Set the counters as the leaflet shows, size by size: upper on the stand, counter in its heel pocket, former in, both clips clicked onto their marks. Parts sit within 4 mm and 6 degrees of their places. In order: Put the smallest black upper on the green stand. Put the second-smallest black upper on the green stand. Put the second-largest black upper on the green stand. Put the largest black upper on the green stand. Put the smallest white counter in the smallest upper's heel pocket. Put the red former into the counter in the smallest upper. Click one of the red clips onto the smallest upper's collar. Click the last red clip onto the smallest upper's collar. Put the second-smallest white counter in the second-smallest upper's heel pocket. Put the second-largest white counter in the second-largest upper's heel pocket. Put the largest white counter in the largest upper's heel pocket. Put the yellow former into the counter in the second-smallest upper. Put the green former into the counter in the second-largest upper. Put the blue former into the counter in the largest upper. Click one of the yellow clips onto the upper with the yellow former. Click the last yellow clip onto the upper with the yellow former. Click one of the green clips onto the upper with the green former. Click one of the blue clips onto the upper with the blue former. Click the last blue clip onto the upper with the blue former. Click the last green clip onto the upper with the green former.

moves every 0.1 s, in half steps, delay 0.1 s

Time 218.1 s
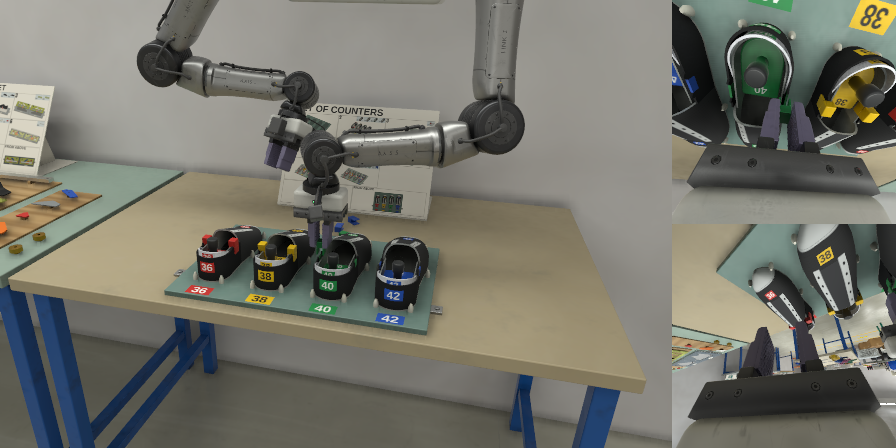C523 R465587538468589467571499430030e399532567 L492609485501600500403501524014e572552498

R503502513508574491500
R505502512506574489500
R508504509504572486500
R508504509502572487500
R508502509501572486500
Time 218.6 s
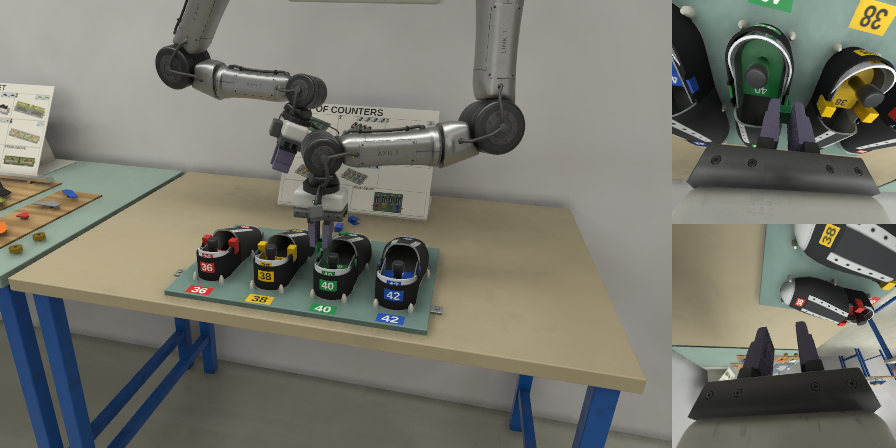C523 R466588541467594498506500400030e409535577 L492609485500600500403500524014e572552498

R508502509498574486500 L501500502499500498500
R507504508497574487500
R508504506495572488500
R510504505494572490500
R511504506492572491500
